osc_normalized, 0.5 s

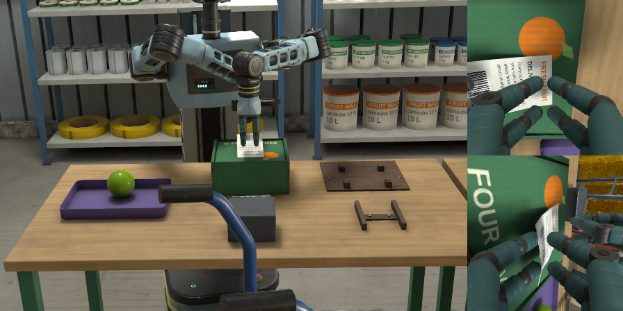R 429 49 143, 82 -17 -54, 53 -11 84, 6, tips 19 -12 130, 19 10 130, -19 10 130, -19 -11 131. L 519 31 153, 3 -1 -100, 98 -21 3, 3, tips 18 10 131, 19 -10 131, -19 -10 131, -19 10 131. Base. Camera 2231 -319 792, -92 16 -36, 18 98 -3

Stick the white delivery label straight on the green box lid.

[-0.005, 0.006, -0.013, 0.000, 0.000, 0.000, 0.89, 0.000, 0.000, 0.000, 0.000, 0.000, 0.000, 0.000, 0.000, 0.000, 0.000, 0.000, 0.000, -0.032, 0.009, -0.106, 0.000, 0.000, 0.000, 0.94, 0.000, 0.000, 0.000, 0.000, 0.000, 0.000, 0.000, 0.000, 0.000, 0.000, 0.000, 0.000, 0.000, 0.000, 0.000]
